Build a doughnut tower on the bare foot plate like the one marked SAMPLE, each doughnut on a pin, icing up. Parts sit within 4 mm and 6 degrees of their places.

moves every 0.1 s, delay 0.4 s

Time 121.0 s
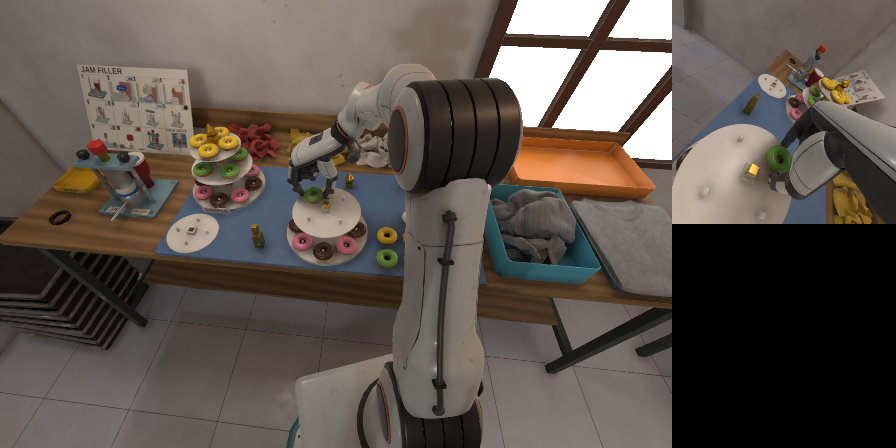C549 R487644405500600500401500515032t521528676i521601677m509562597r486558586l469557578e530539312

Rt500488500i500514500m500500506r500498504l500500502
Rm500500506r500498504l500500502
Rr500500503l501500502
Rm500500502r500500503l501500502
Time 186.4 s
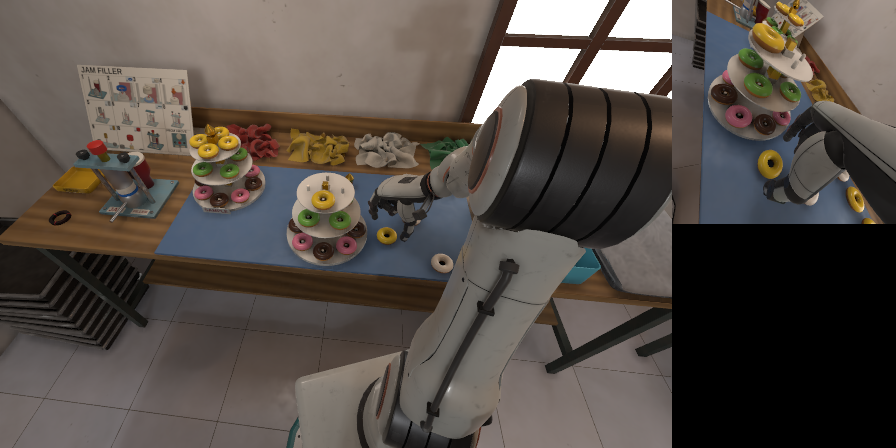C549 R541660388500600500431500572057t522513677i521620678m509562605r486558594l470556585e542531292

R500507499t500504500i500496500
R500515499t500510500i500490500
R500518499t500511500i500489500
R501516500t500510500i500488500
R501511499t500509500i500494500
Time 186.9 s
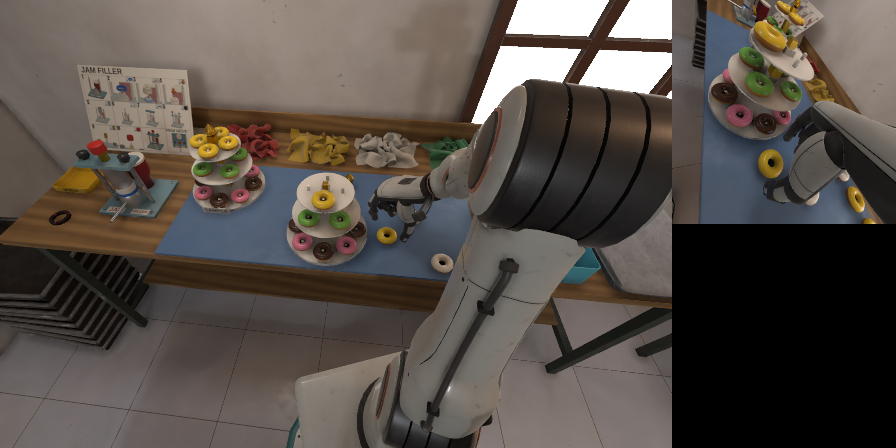C549 R541660388500600500431500572057t522513677i521620678m509562605r486558594l470556585e542531292

R500506499t500503500i500495500
R500502499t500499499
R500501499t500501499i501494499m500500499r500500499l500500499
Rt500503499m500500496r500500496l500500497
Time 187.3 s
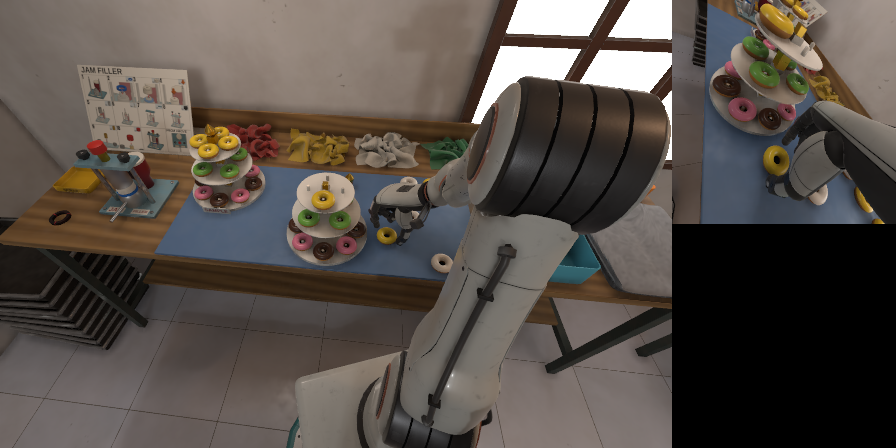C549 R541668388500600500430500572037t522525677i521605678m509562605r486558594l470556585e544533298

Rt500505500i500495499m500500495l500500496
Rm500500496r500500496l501501496
R500498499m500500497r500501496
R500492500m500500497l500501498
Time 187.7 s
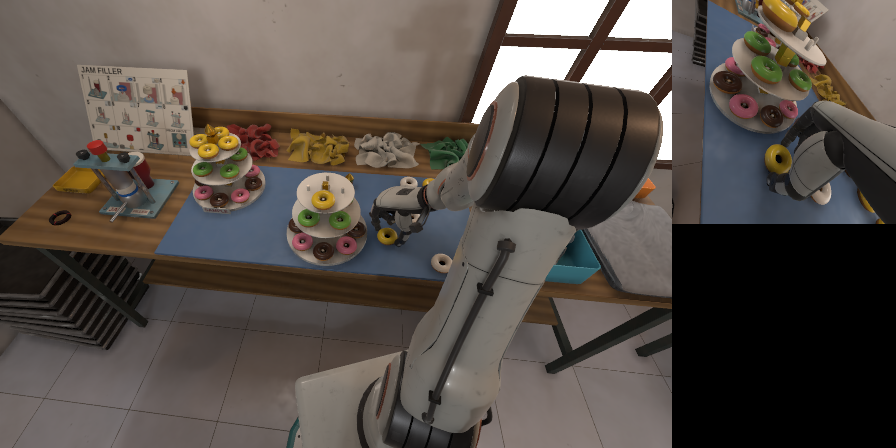C549 R541669388500600500430500572034t522526676i522602678m509562604r486558593l470556584e545533298

R500483500
R499469500
R499458500500501500500
R496451501500505500500
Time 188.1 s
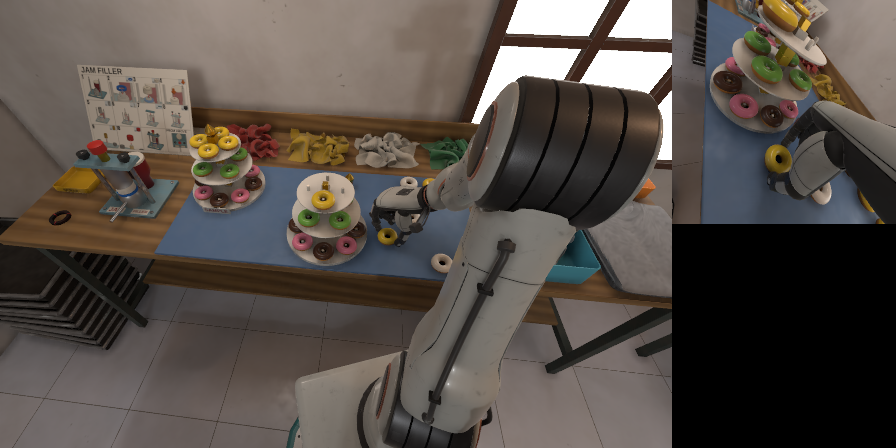C549 R541669388500600500430500572033t522528677i521601678m509562599r486558588l470556579e544533298

R491449501500510500500
R483449502499514500500
R477453503499515500500
R473459504500515500500
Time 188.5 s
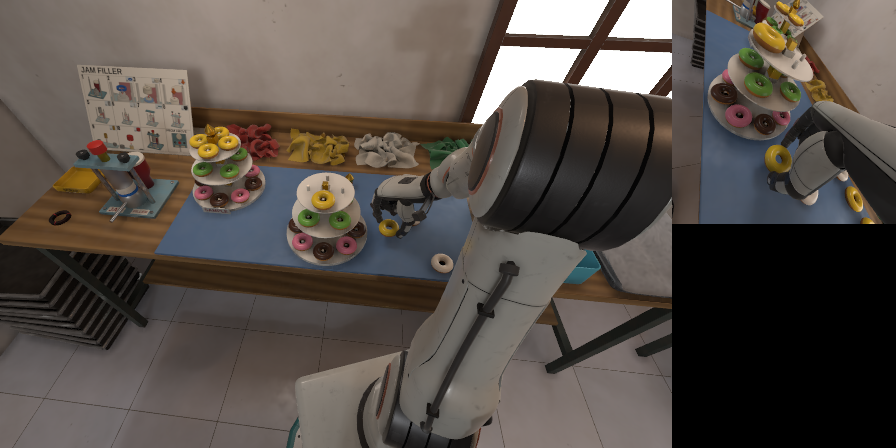C549 R541656388500600500431500572032t522528677i521601678m509562597r486558587l469557578e542530290

R470464504500515500500
R466468504500515500500
R465471505500514501500
R466476505500511501500
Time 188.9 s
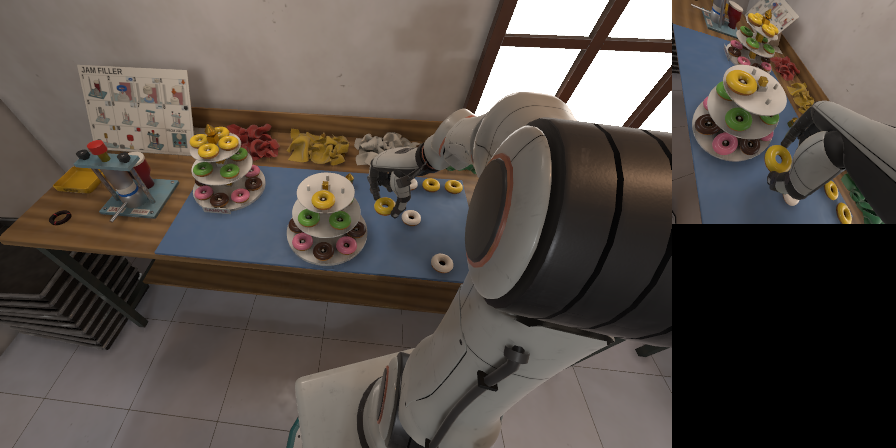C549 R533633389500600500449500586032t522528677i521601678m509562597r486558587l469557578e535527270

R471483504500508501500
R476489503501506501500
R482496502t500504499
R489500501500501501500m500500501
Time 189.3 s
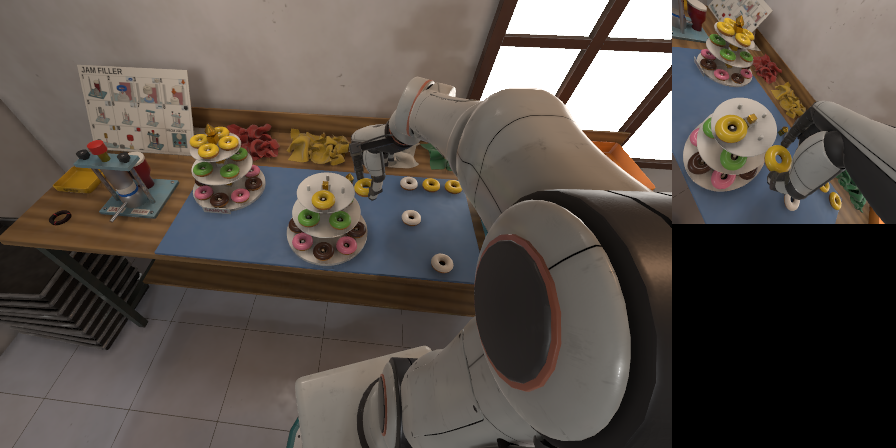C549 R520621391501600500467500594031t522528677i521600678m509562597r486558587l469557578e535528263

R495503500t500503500
Rt500503500
R500501500
Rt500502500
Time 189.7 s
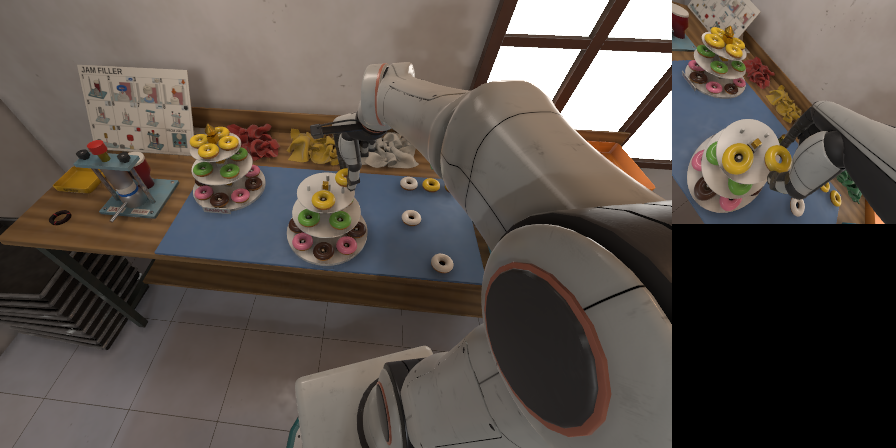C549 R509616393500600500475500597031t522529677i521600678m509562597r486558587l469557578e536528263

Rr500500501l501500501
Rt500501500i500498500m500500502r500500502
R501504499l501499502
R501509500499501500500m499500503r500499502l500499502
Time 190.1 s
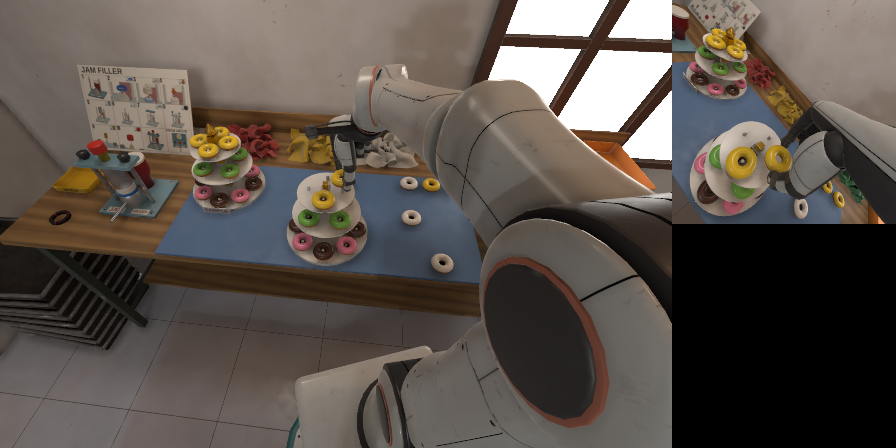C549 R508617393500600500476500597031t522529677i521600678m509562598r486558587l469557578e536528263

R501513500r500499502
R500514500i500499500m500500502l500500502
R500513499t500501500m500501502r500500502
R500511499
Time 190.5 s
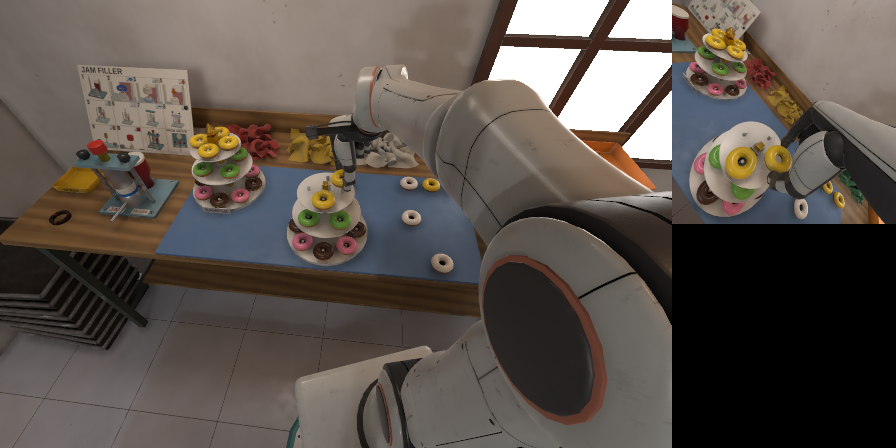C549 R508617393500600500476500597031t522529677i521601678m509561599r486558588l470557580e535528263

R501508499
R501505499m500500501
hold
R500500500m500500501l501500501
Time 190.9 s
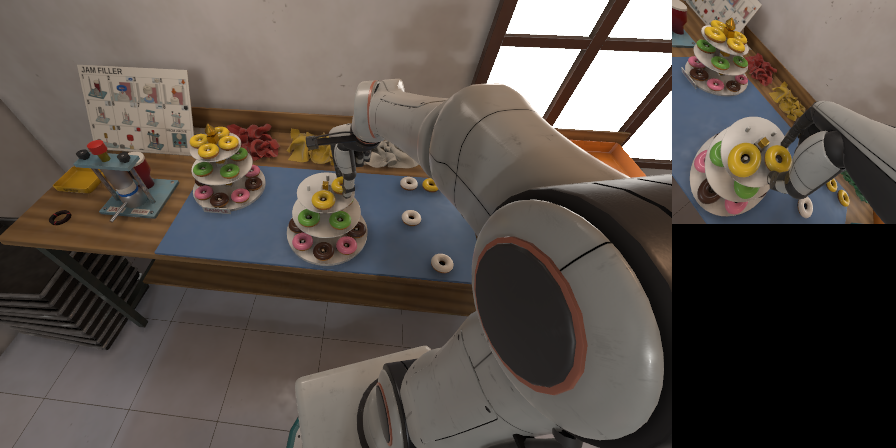C549 R508623393500600499476501597031t522529677i521601678m509561602r486557591l469556582e535527266

hold
hold
Rt500501500
Rt500501500i500499500
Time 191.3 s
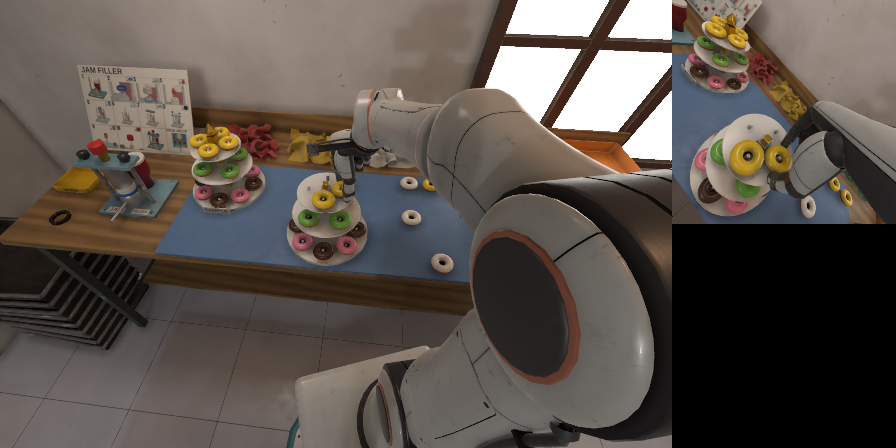C549 R508626393500600499476501597031t522529677i521601678m509562603r486557591l470556583e535527266

Rt500499500i500501500
hold
Rt500498500i500502500
Rt500497500i500502500
Rt500496500i500504500
Rt500492500i500510500m500500501r500500501
Rt500488500i500514500m500500502l500500501
Ri500512500r500500502
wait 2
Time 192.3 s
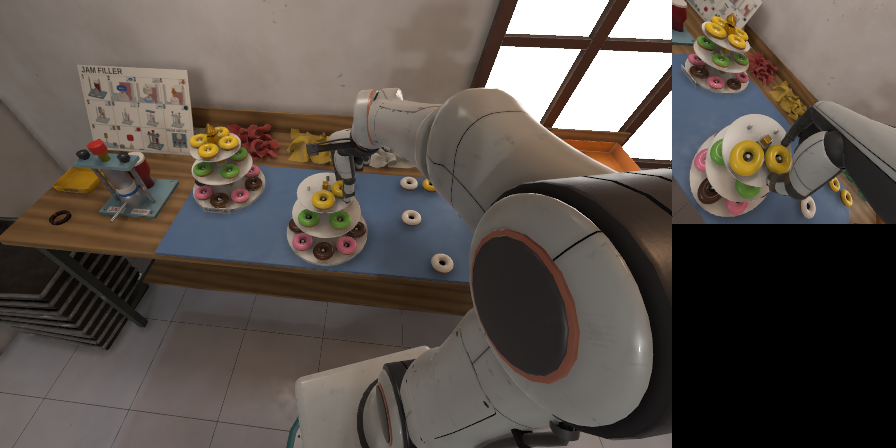C549 R508626393500600499476501597039t521524677i521606678m509562603r486557592l470556583e535527267

hold
R501494499
R501487500
R509483504500499500500
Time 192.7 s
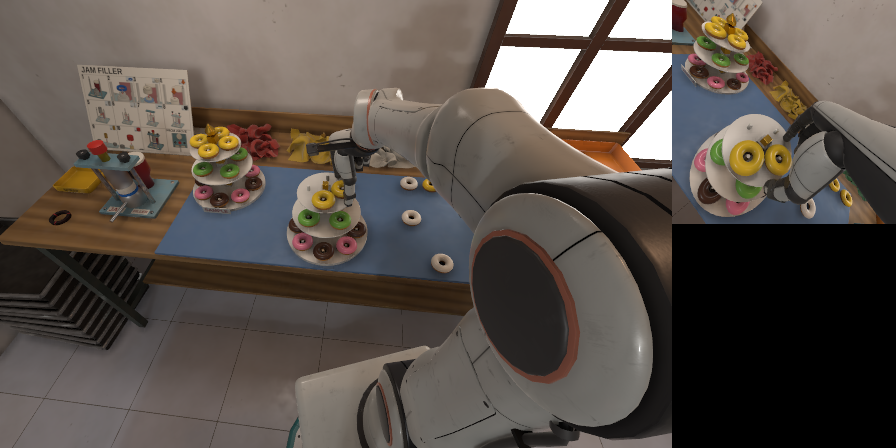C549 R508626393500600499476501597056t521513677i521620678m509562605r486557594l470556584e535527267

R520485509
R532493516500498500500
R540505520500498500500
R545513522500497500500
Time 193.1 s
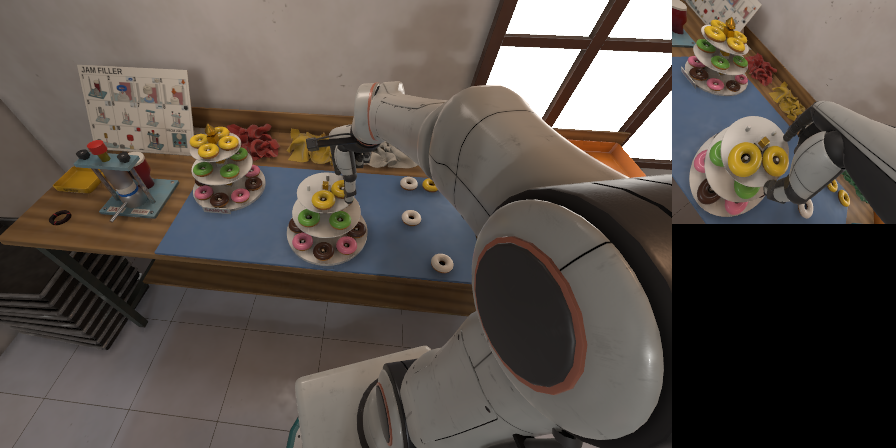C549 R508622393500600499476500597056t521513677i521620678m509562605r486557594l470556584e535527266

R546515522500497500500
R545515522500497500500
R545515521501497499500
R544516521501496499500
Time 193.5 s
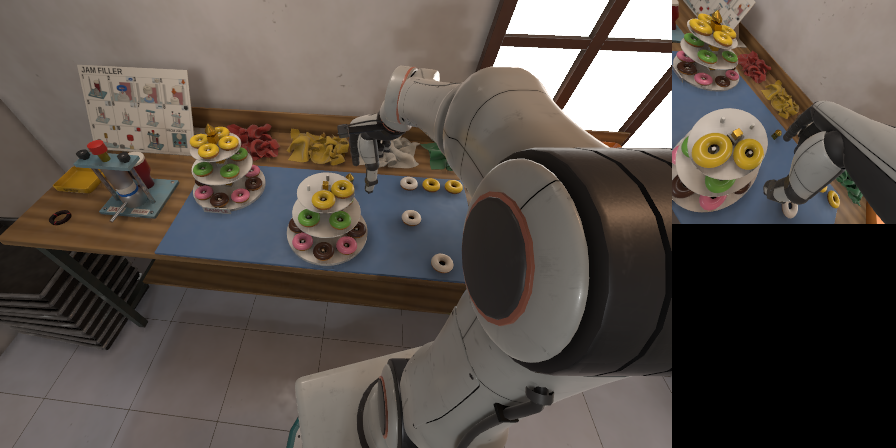C549 R526622402500600499472501596056t521513677i521620678m509562605r486557594l470556584e535528274

R543517521501496499500
R543517521501496499500
R543517520501497499500
R543518520501497500500
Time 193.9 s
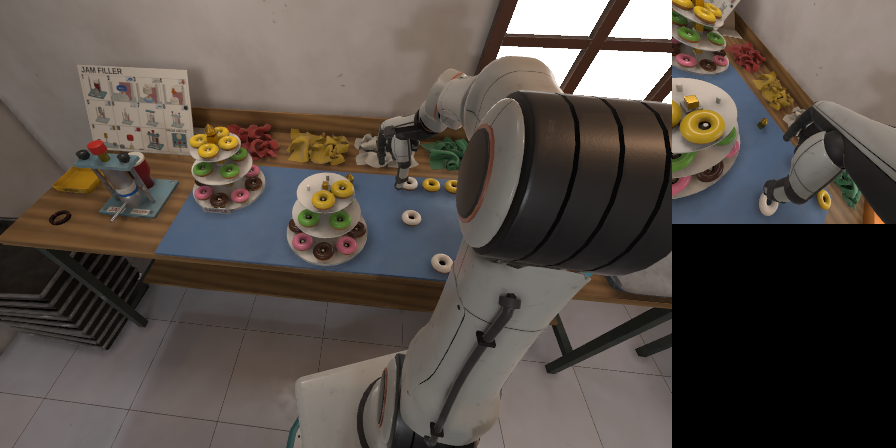C549 R543628410499600499468501595056t521513677i521620678m509562605r486557594l470556584e538529285

R543518521501496500500
R542518521501496499500
R542519520501497499500
R542520520501497500500
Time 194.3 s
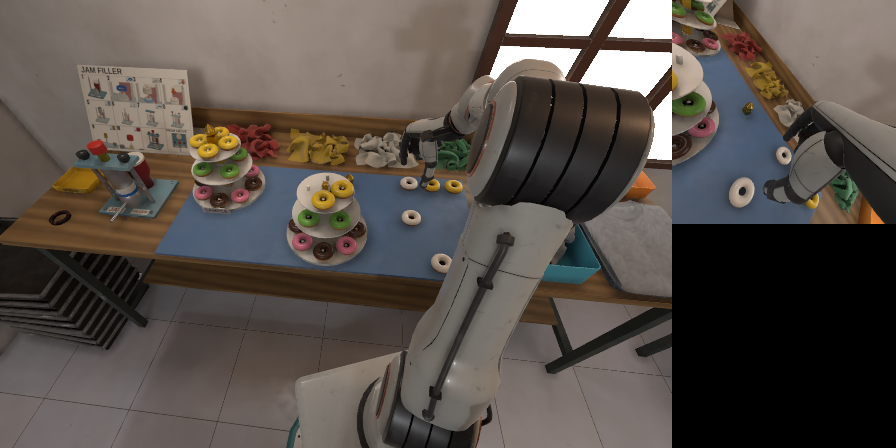C549 R562636420500600499462501592056t521513677i521620678m509562605r486557594l470556584e545534300

R541520520502497500500
R541521520502497499500
R539521519501498499500
R531519515501499499500
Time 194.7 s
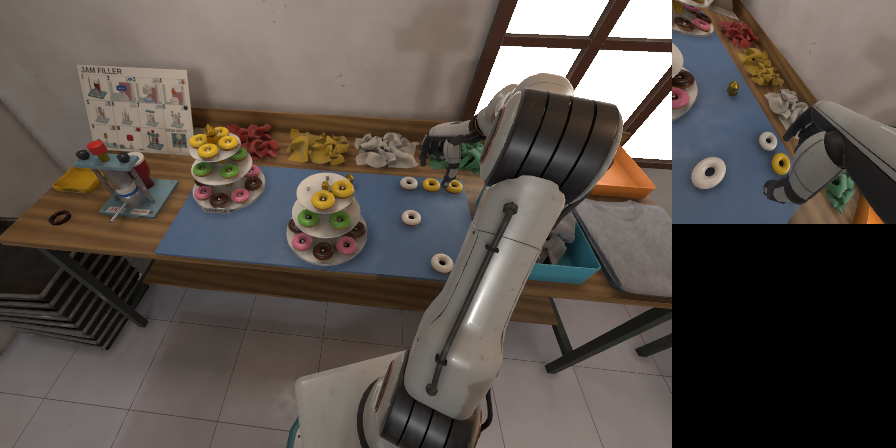C549 R583646431499600499455501589056t521513677i521620678m509562605r486557594l470556584e559546318

R523516511
R514511506
R505506502
R500502500
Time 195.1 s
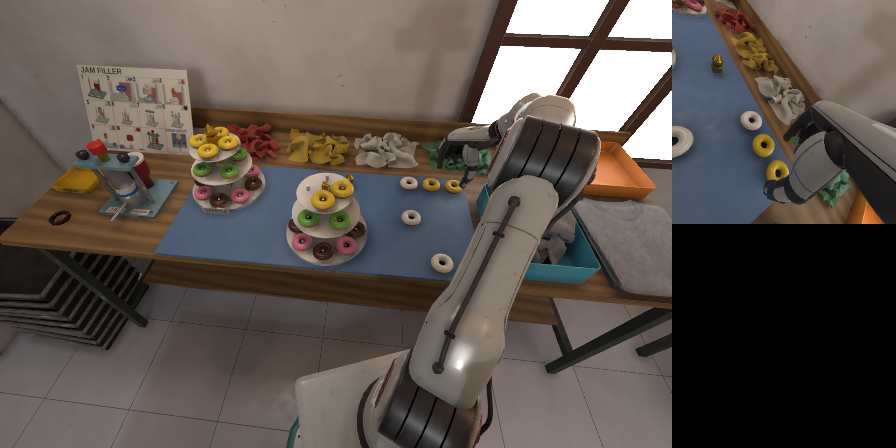C549 R599656439500600499452501588056t521513677i521620678m509562605r486557594l470556584e570561329

hold
hold
hold
hold
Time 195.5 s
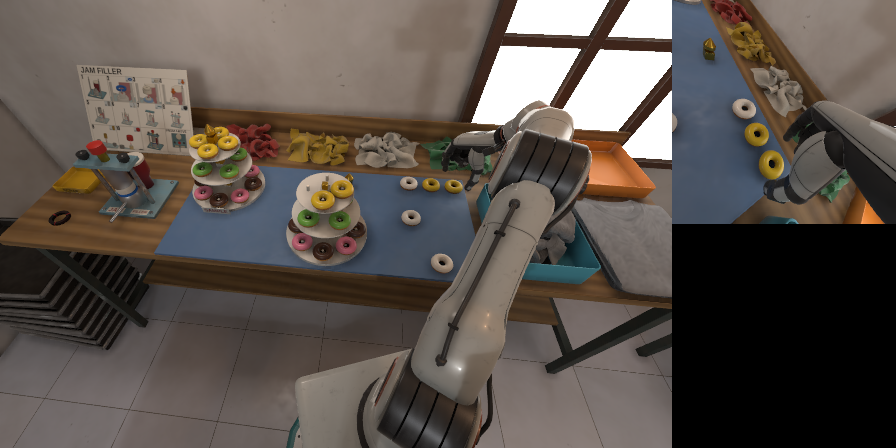C549 R603660441500600500452500588056t521513677i521620678m509562605r486557594l470556584e572565331

R498498499
hold
R498498499
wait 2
R500507499t500501500
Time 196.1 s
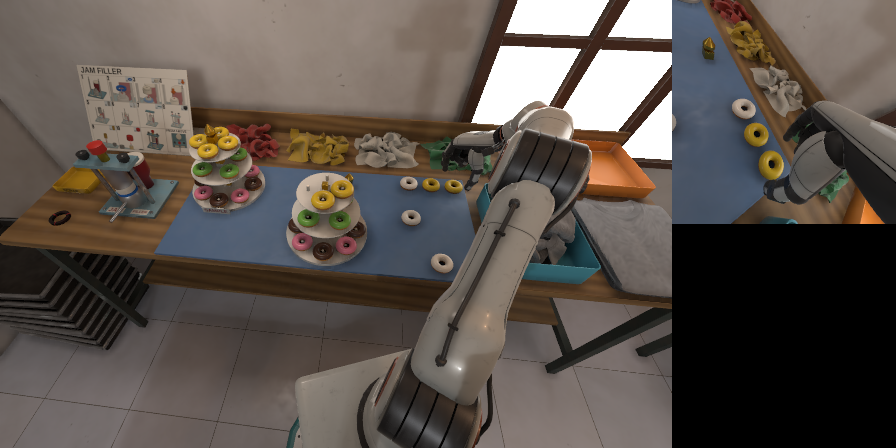C549 R603659442500600500452500588056t521513677i521620678m509562605r486557594l470556584e572565331

R501514499t500507500i500494500
R501517499t500512500i500489500
R501514499t500511500i500489500
R500511498t500510500i500489500
R499506498t500501499i500497499
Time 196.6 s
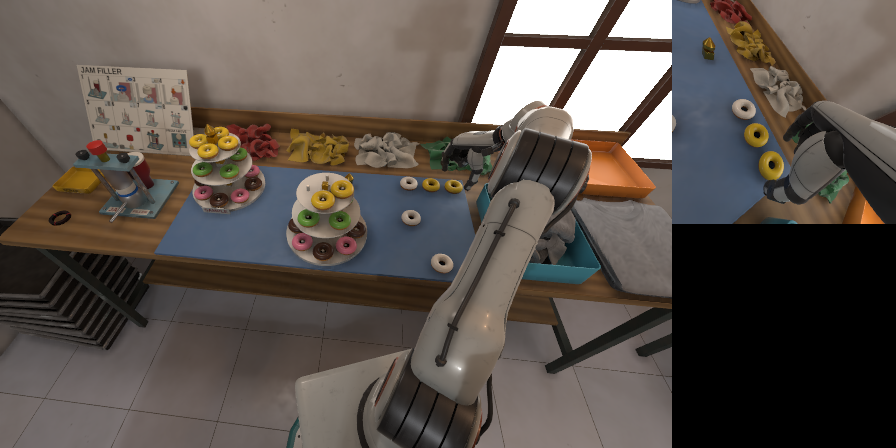C549 R603662442500600500452500588056t521514677i521620678m509562605r486557594l470556584e573566332

R499501499t500503499i500495499m500500497r499500497l500500497
Ri500497500m500500501r499500500l500499500
Rt500502500i500498500m500500501
Rt500502500i500498500m500500498r500501498l501500499
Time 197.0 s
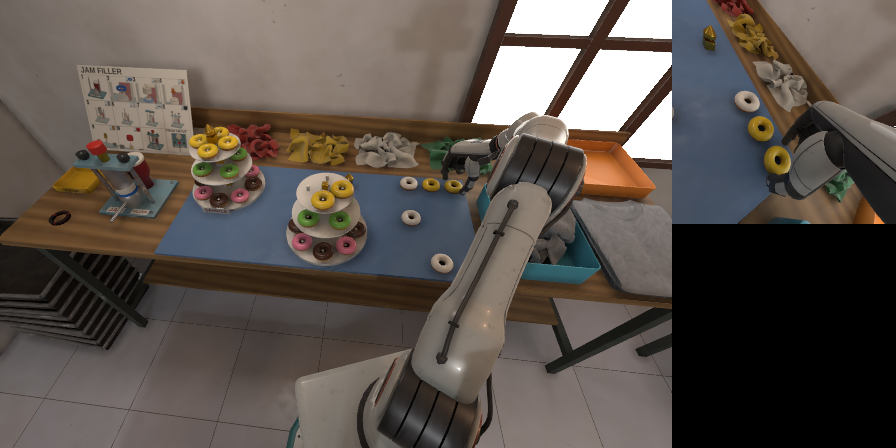C549 R604667441500600500452500588037t521526677i522607678m509562605r486557594l470556584e573568332

Rt500503500i500497500m500500495r500500496l501501497
R500498499r500500496l501501496
R500491499t500504500i500496500m500500496r500501496l500501497
R498482498i500496499l500501498
R491469496500501500500t500504499i500496499m500500498r500501498
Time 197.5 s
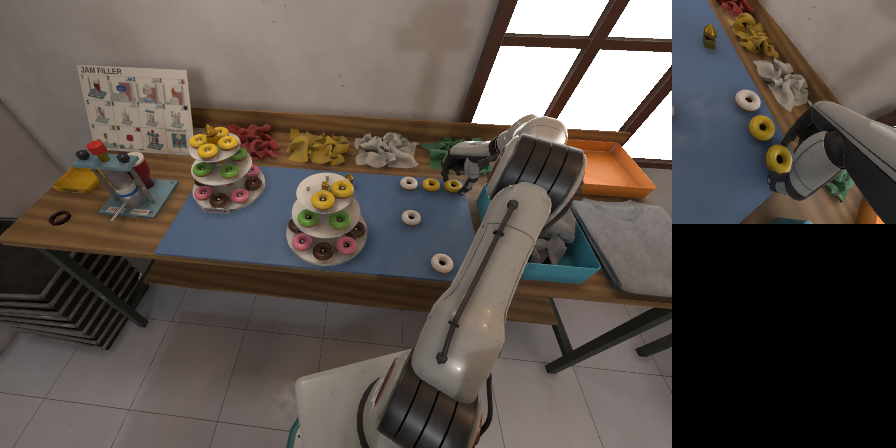C549 R603668442500600500452500588033t521528676i522604678m509562604r486557593l470555583e573568332

R482462493500503500500t500505499i500496499l501500499
R470462488500505500500
R460467483499507500500
R455471482499508500500
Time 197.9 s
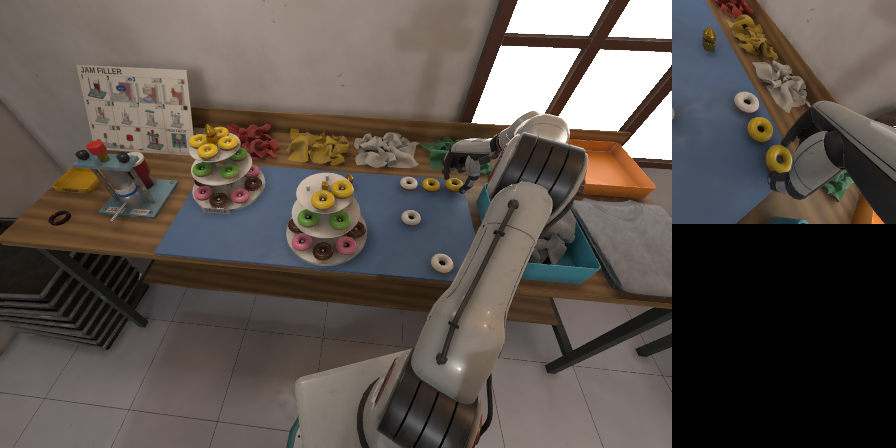C549 R603663441500600500453500588032t521529677i521602678m509562598r486558587l469557579e571564330

R455473482500509500500
R454475481499509500500
R452476480499509500500
R453477481499510500500
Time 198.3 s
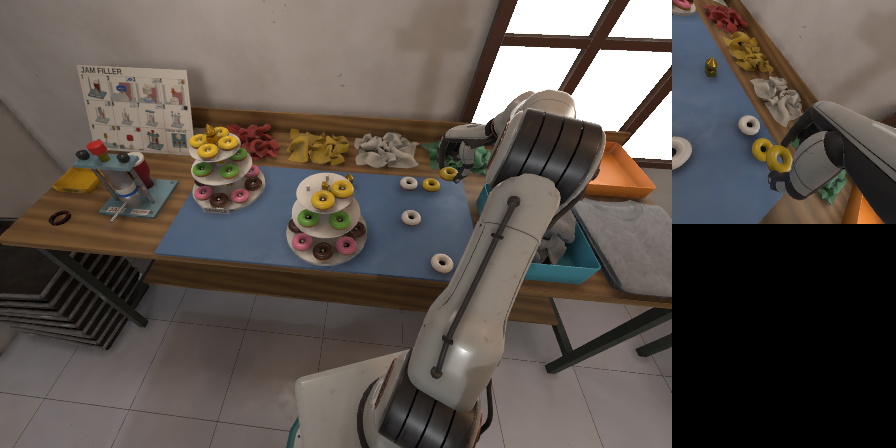C549 R591649437500600500459500591031t521530676i521602678m509562598r486558587l470557578e563552323

R452478481499510501500
R452478481500510501500
R452480481500510500500
R451480480499511500500
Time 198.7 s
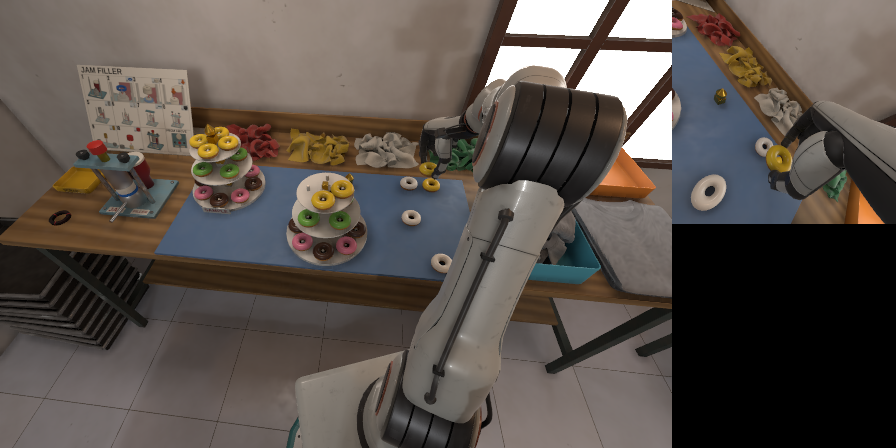C549 R569638428501600500475500597030t521531676i521601678m509562598r486558587l470557578e547536305

R451481481499511500500
R452482481499510501500
R451482481499510501500
R450483480499510500500
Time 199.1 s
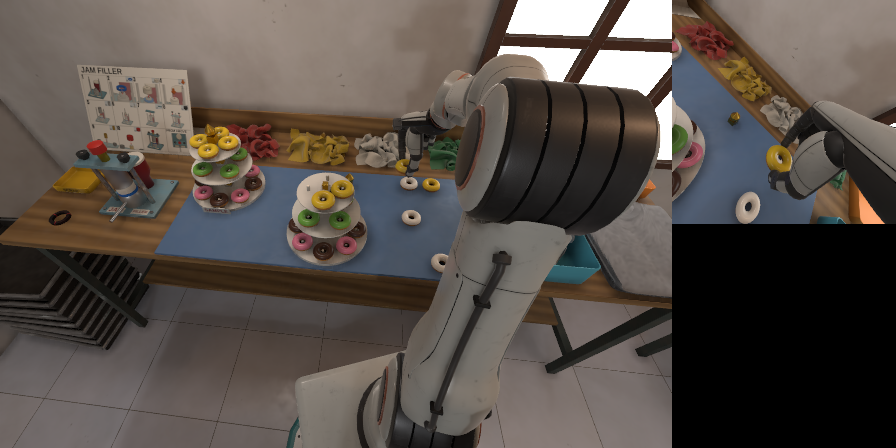C549 R548629420500600501491499600029t521531676i521601678m509562598r486558587l470557578e538530289

R451485480499510500500
R450486480499509501500
R451487481498508501500
R452490481498508500500
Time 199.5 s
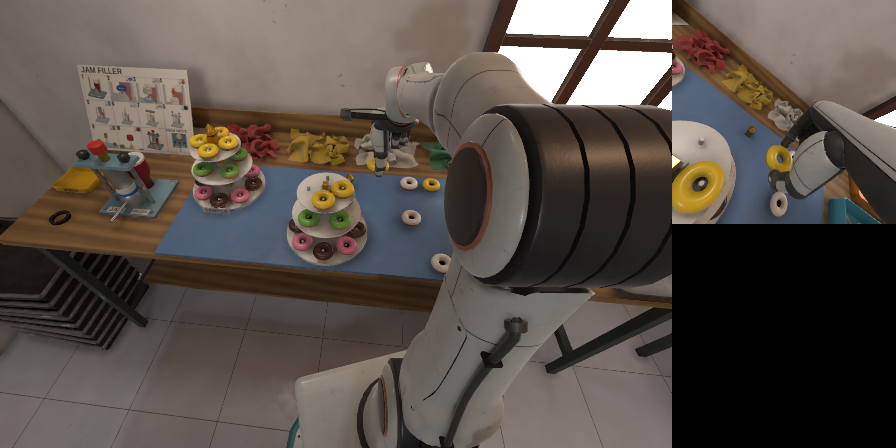C549 R527621412500600501507499600029t521531676i521601678m509562598r486558587l470557578e534528278

R455492482498507500500
R461495485499505501500
R469500487499503501500
R478505490
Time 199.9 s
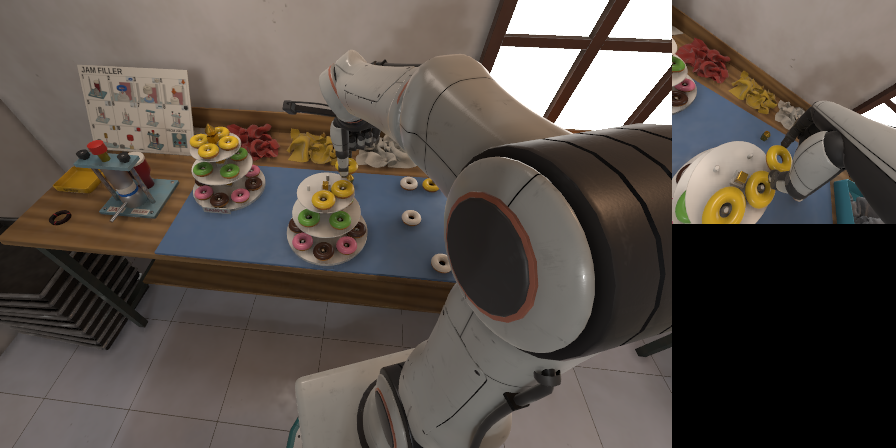C549 R505615403501600501521499598029t521531676i521601678m509562598r486558587l470557578e533527273

R485507494
R492506497
R497504498499500501500
R501502499
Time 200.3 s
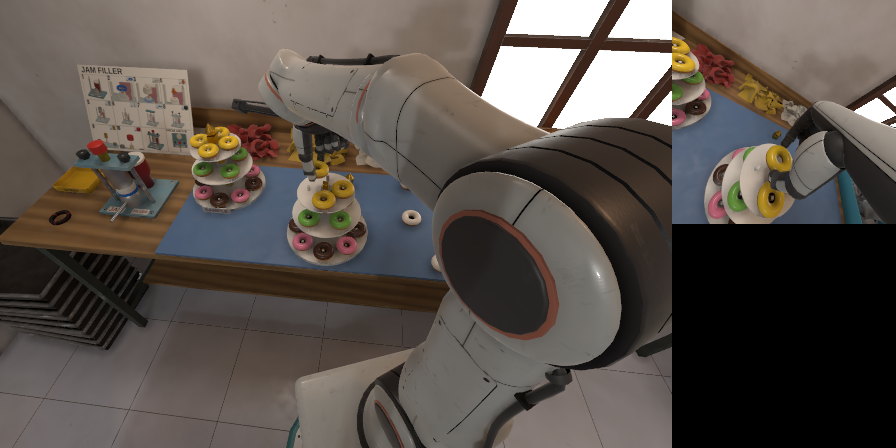C549 R489614397501600501528499596029t521531676i521601678m509562597r486558587l470557578e532528274

hold
hold
hold
hold
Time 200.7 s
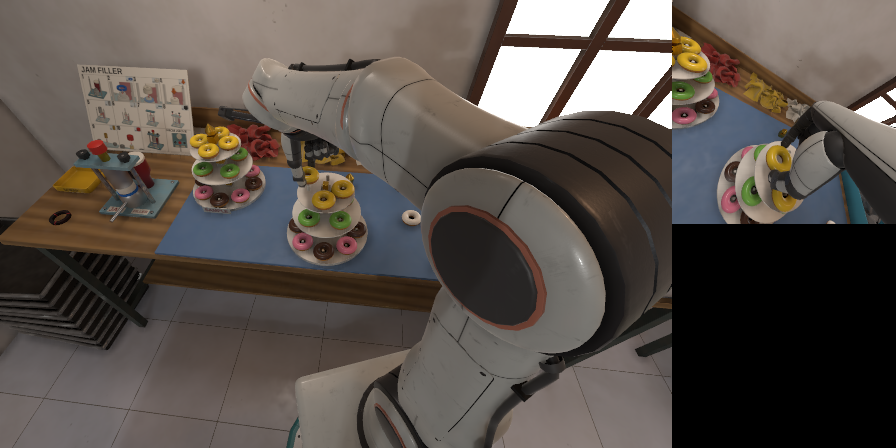C549 R485616395500600500528500596029t521531676i521601678m509562597r486558587l470557578e531528275

hold
R502500500
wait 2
R501499499
hold
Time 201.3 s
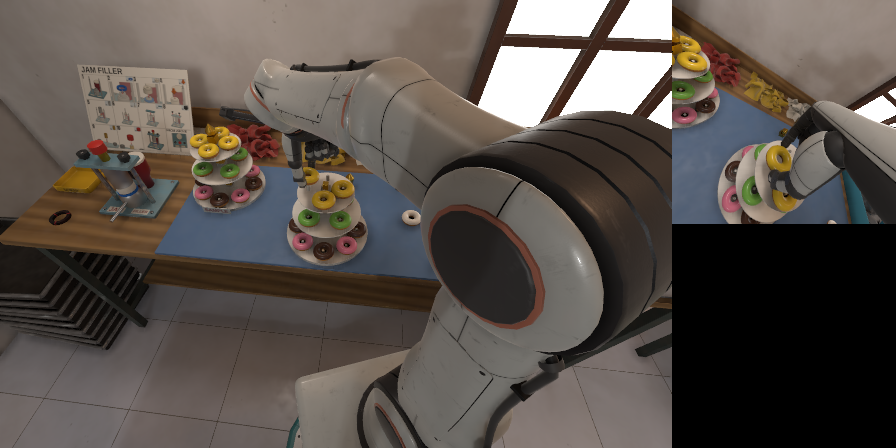C549 R486616396500600500528500596029t521531676i521601678m509562597r486558587l470557578e531528275

hold
R501504499
R501510499
R501513500499500499500
R500513500t501502500m500501499
R500512499
R501510499
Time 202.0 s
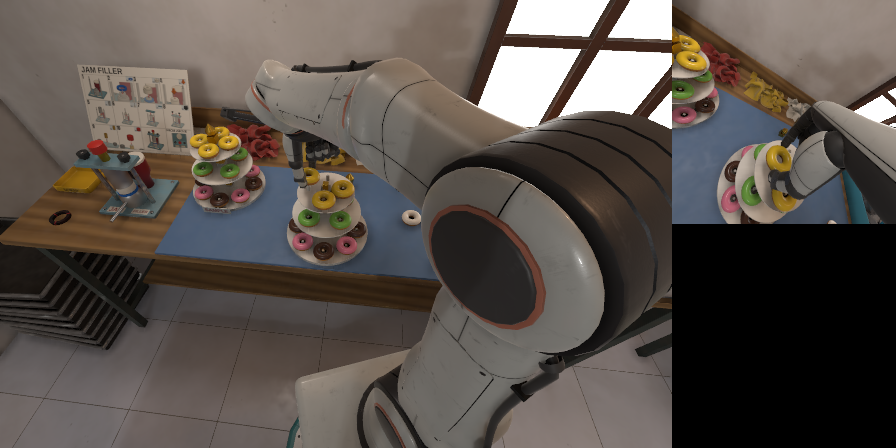C549 R486617396500600500528500596029t521531676i521601678m509562597r486558587l470557578e531528276

R501506499
R501504499
hold
R501500500
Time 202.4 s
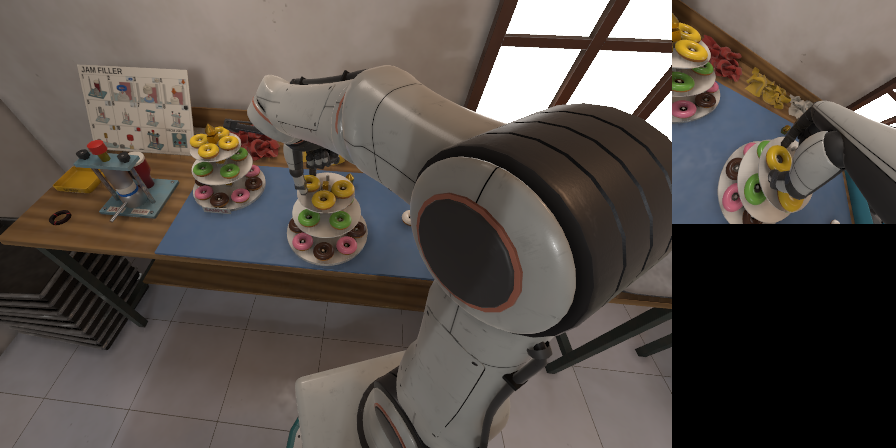C549 R486624396501600499528501596029t522531676i521601678m509563597r486558587l470557578e530528278

hold
hold
Rt500502500
Rt500501500i500499500
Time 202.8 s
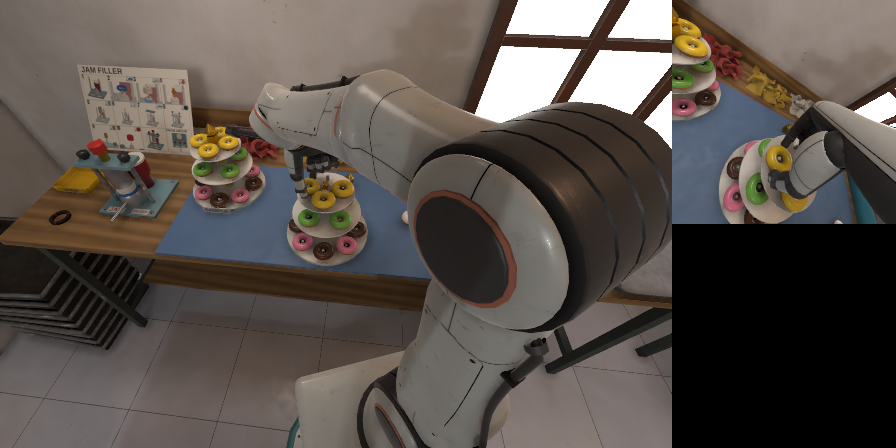C549 R486625396501600499528500596029t522531676i521601677m509563597r486558587l470557578e530528278

Rt500499500i500501500
Rt500499500i500502500
Rt500498500i500502500
Rt500497500i500503500
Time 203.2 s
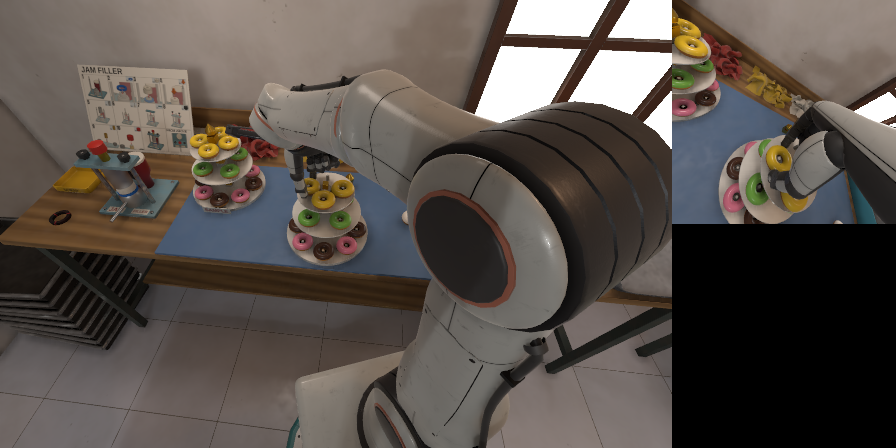C549 R486625396501600499528500596029t522531676i521600677m509563597r486558587l470557578e530528278

Rt500495500i500505500m500500501r500500501l500500501
Rt500490500i500511500m500499505r500500503l500499502
Rt500486500i500514500m500499506r500498504
Rm500500506r500499504l500500502
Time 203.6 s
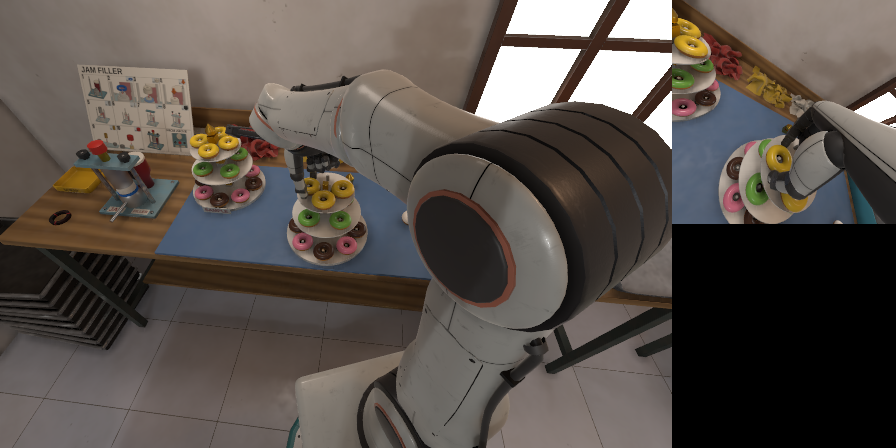C549 R486625396501600499528500596032t522529676i521603678m509563597r486558587l470557578e530528278

Rr500500503l500500502
Rm500500502r500500503l500500502
Rr500500502l501500502
Rm500500501l501500502
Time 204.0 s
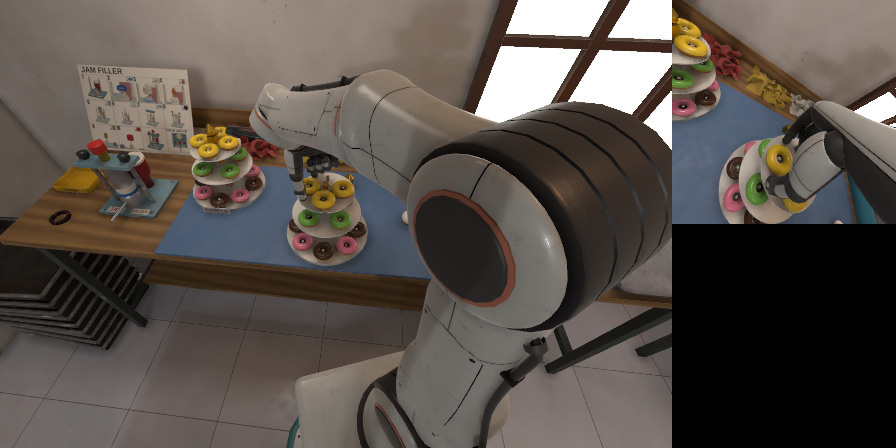C549 R486626396501600499528501596051t521516676i521617678m509562602r486557590l469556580e530528278

R501498499
R501493499l500499501
R501485500
R506474503500501500500
R513468506500503500500
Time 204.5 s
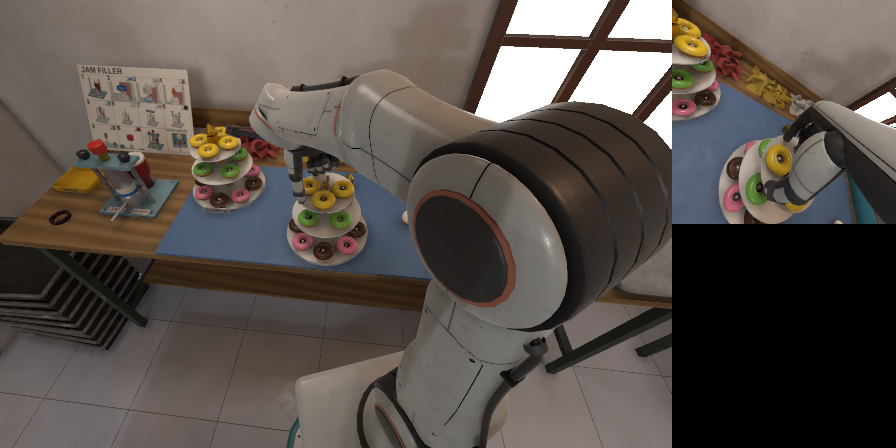C549 R486625396501600499528501596056t521513676i521619678m509562605r486557594l470556583e530528278

R527475512500505501500
R540488518500506500500
R547499522500507500500
R547506522500508500500
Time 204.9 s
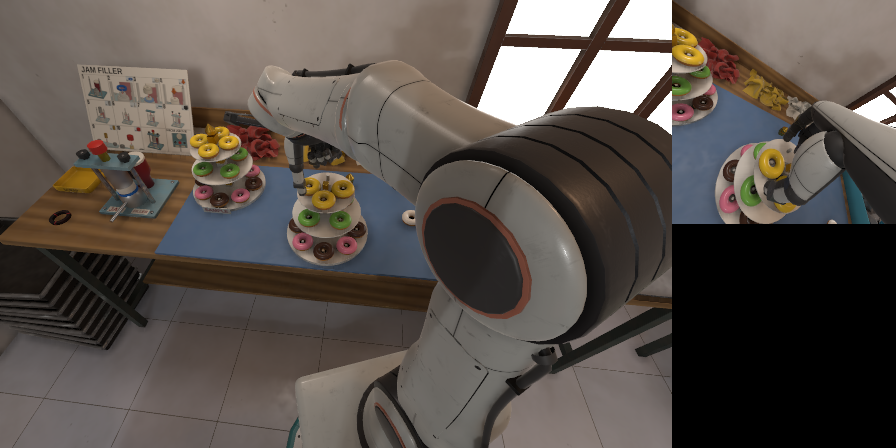C549 R488617397501600500529500596056t521513676i521619678m509562605r486557594l469555584e531528277

R548511521500508499500
R546513521501508499500
R546515521501509499500
R544517520501510499500
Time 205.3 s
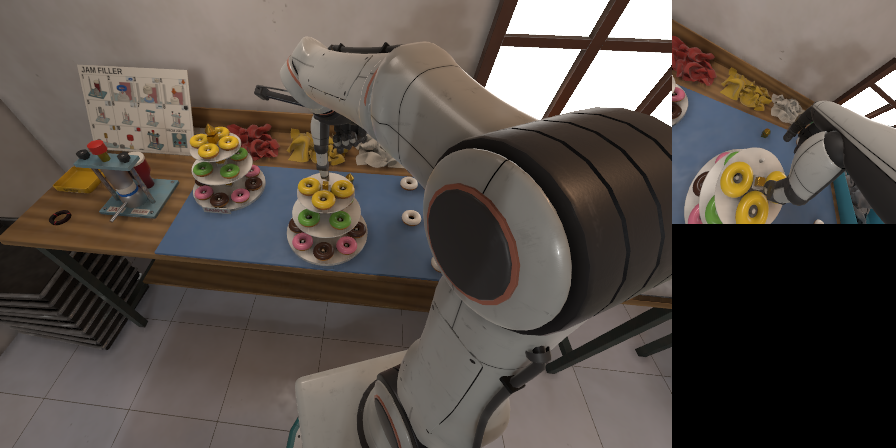C549 R505613405500600499538501592056t521513676i521619678m509562605r486557594l469555584e532528277

R545518520501510499500
R545519520502510499500
R544520520502510499500
R543521520501510499500
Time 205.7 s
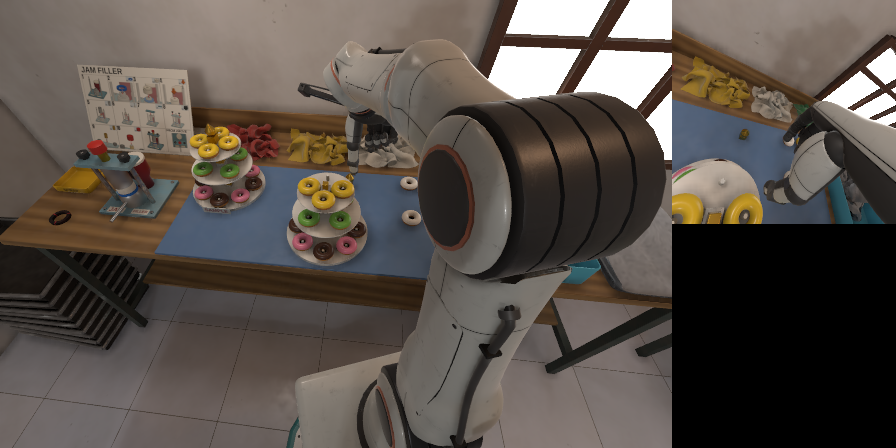C549 R524619414500600498549502587056t521513676i521619678m509562605r486557594l469555584e531529284

R543522519501510499500
R544523519501509499500
R542524519501509499500
R541524519501509499500
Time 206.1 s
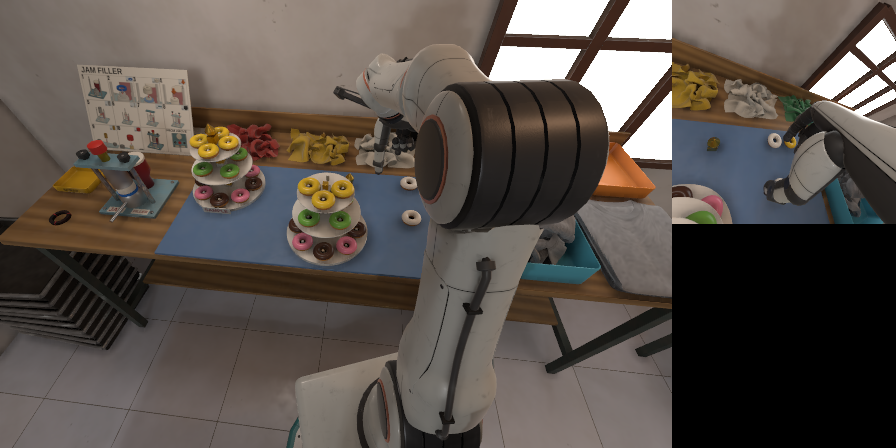C549 R546629424499600499563501578056t521513676i521619678m509562605r486557594l469555584e533532298

R540526518501508499500
R540527517501507499500
R538529517501507499500
R534529516502506499500
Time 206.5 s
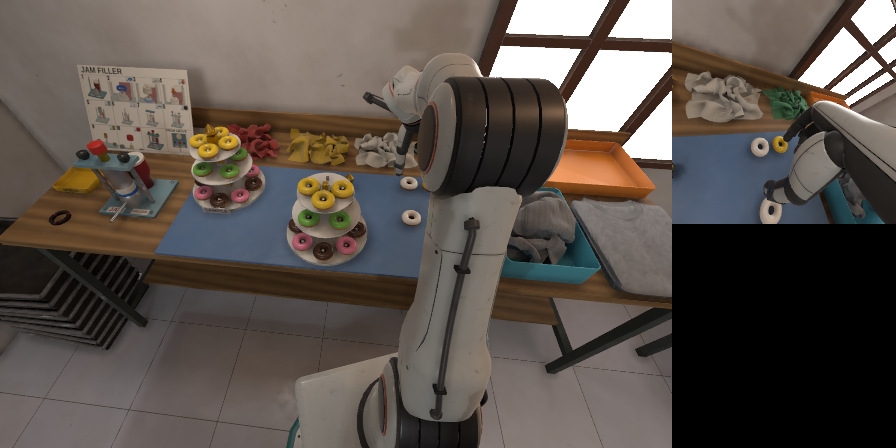C549 R564639433499600499573502568056t521513676i521619678m509562605r486557594l469555584e537538311

R526527512502504498500
R517523507
R508515503501501499500
R502507501
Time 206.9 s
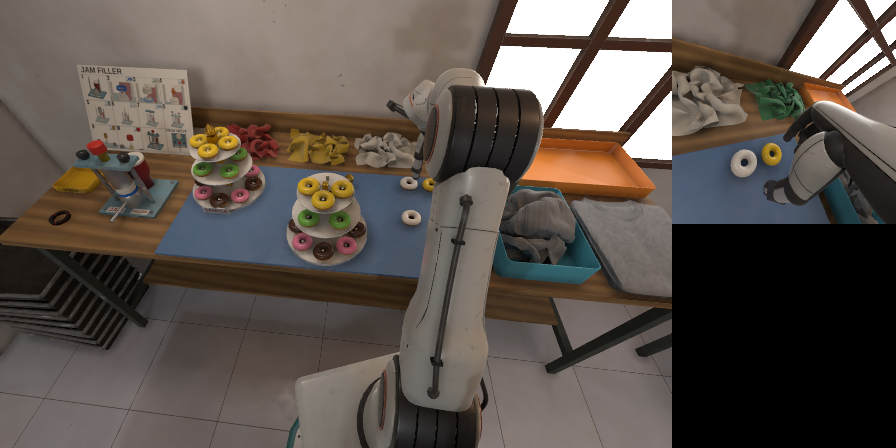C549 R579650440499600499579502561056t521513676i521619678m509562605r486557594l469555584e542544321

R500502500
R499500499
hold
hold
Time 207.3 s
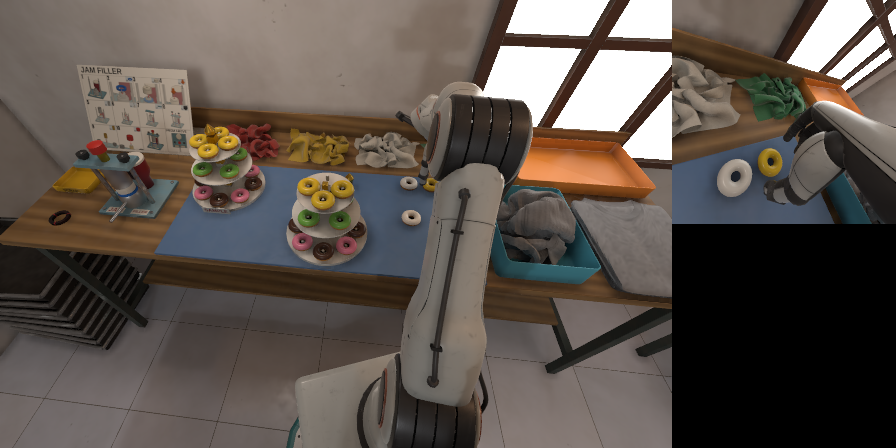C549 R586659443499600500581501559056t521513676i521619678m509562605r486557594l469555584e545550327

hold
R500499499
hold
R499499499
hold
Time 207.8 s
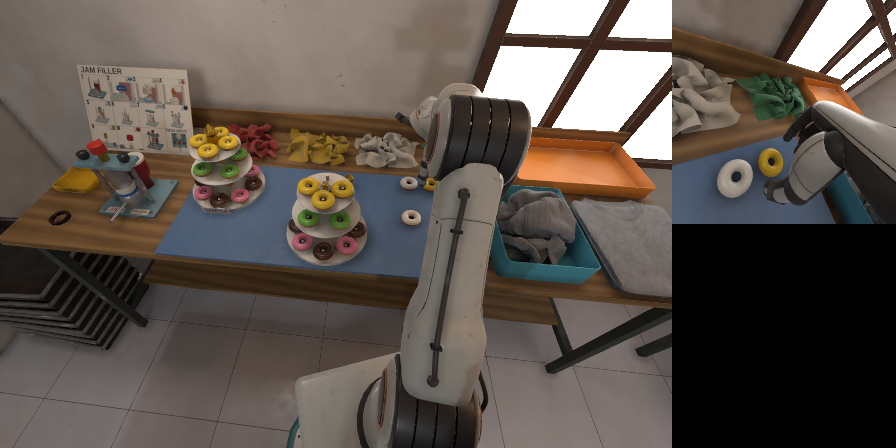C549 R586659443500600500581500559056t521513676i521619678m509562605r486557594l469555584e545551328

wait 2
R500507499t500506500i500494500
R501514500t500512500i500488500
R501518500t500512500i500488500
R500515499t500511500i500490500
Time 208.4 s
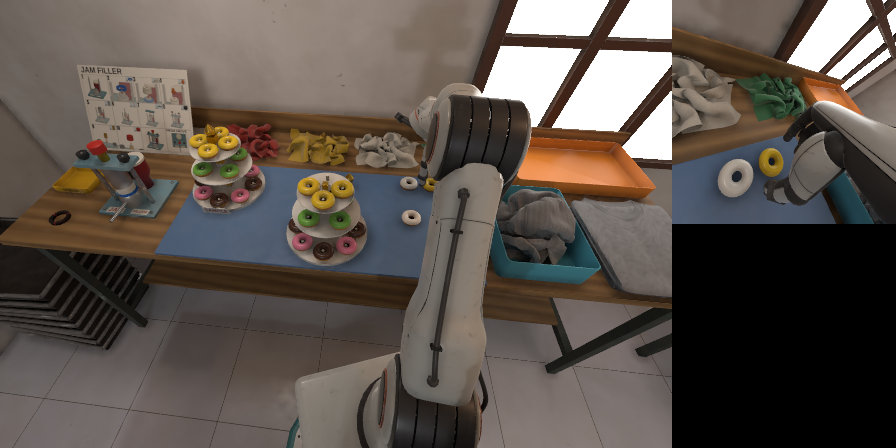C549 R585659443500600500581500559056t521513676i521619678m509562605r486557594l469555584e545551328

R499511498t500507500i500496500
R500506499t500502500i500497500
Rt500499500m500500499r500500499
Rt500499500m500500496r500501496l501501497
